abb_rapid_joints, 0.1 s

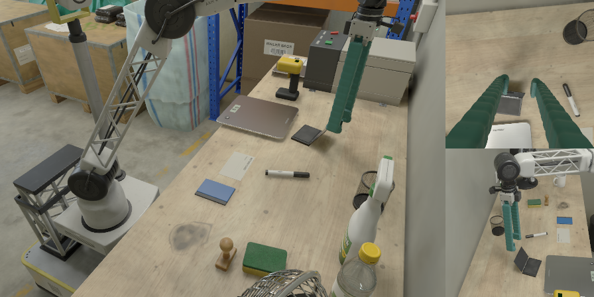R joints -23 27 59 -1 95 35, 861 336 131, 0 -1 -100, -21 -98 1, 58. Torso joints 127. Camera 889 -583 665, -34 71 -61, 90 43 0
MoveAbsJ [-23.0,27.1,58.7,-0.6,94.7,35.1], vmax, fine, tool0;
g_MoveTo 57.6;
Set_torso [126.8];

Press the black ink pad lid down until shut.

MoveAbsJ [-24.1,28.9,56.1,0.0,95.0,36.8], vmax, fine, tool0;
